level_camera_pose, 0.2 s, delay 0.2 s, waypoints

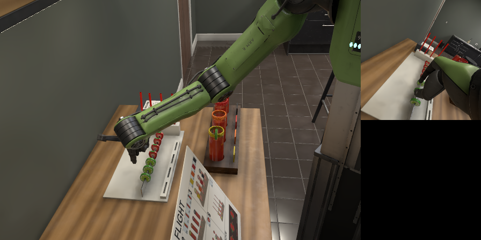R -186 674 831, -12 99 10, 14 -8 99, 10, tips 15 29 124, 15 64 125, 7 44 74, -10 40 66. Base. Camera 1644, -3 55 84, 100 6 0
R453669458488599510514492599010t500500500i500500500m500500500r500500500 B500500500

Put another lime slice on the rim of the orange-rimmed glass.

R459686455506600505515494599010t500499500
